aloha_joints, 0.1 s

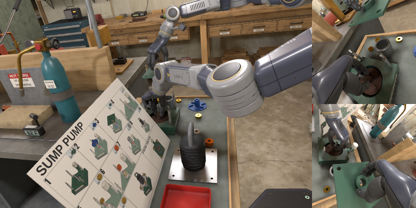R joints 59 86 -95 66 111 -53 -40, 594 -339 182, 0 0 -100, 78 63 0, 35, tips 15 21 124, 24 71 125, 5 70 125, -10 43 56, -22 41 51. L joints -2 68 -85 50 63 -43 10, 592 -123 73, 0 0 -100, -69 72 0, 13, tips 15 -32 123, 23 -60 125, 7 -61 125, -10 -40 58, -21 -40 53. Torso joints 604. Base. Camera 441 638 546, 18 -85 -49, -98 -12 -15
[-0.035, 1.185, -1.489, 0.879, 1.108, -0.745, 0.175, 0.14, 0.015, -0.032, 0.123, 0.023, -0.060, 0.125, 0.007, -0.061, 0.125, -0.010, -0.040, 0.058, -0.021, -0.040, 0.053, 1.030, 1.500, -1.661, 1.154, 1.940, -0.929, -0.702, 0.36, 0.015, 0.021, 0.124, 0.024, 0.071, 0.125, 0.005, 0.070, 0.125, -0.010, 0.043, 0.056, -0.022, 0.041, 0.051, 0.604, 0.000, 0.000, 0.000]

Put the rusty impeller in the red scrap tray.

[-0.018, 1.212, -1.475, 0.922, 1.105, -0.788, 0.193, 0.00, 0.017, -0.049, 0.118, 0.022, -0.050, 0.122, 0.006, -0.052, 0.121, -0.010, -0.041, 0.057, -0.021, -0.041, 0.052, 1.033, 1.507, -1.659, 1.161, 1.942, -0.931, -0.696, 0.21, 0.019, 0.064, 0.106, 0.021, 0.047, 0.117, 0.005, 0.050, 0.117, -0.010, 0.043, 0.056, -0.021, 0.041, 0.051, 0.605, 0.000, 0.000, 0.000]
